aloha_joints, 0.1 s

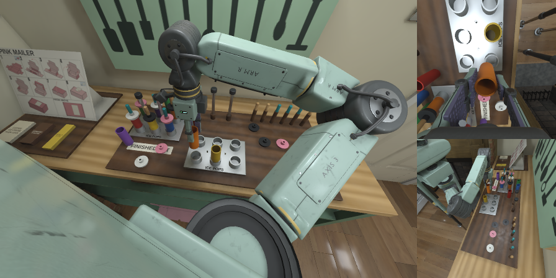R joints 29 107 -61 128 -58 100 1, 467 210 170, -1 0 -100, -97 -26 1, 34. Torso joints 612. Base. Head 26 52. Camera 224 33 515, 55 27 -79, 44 -90 0
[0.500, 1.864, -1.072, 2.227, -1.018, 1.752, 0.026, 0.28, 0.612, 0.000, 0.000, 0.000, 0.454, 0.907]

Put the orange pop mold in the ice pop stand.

[0.628, 1.850, -1.090, 2.207, -1.049, 1.766, -0.131, 0.25, 0.611, 0.000, 0.000, 0.000, 0.453, 0.907]
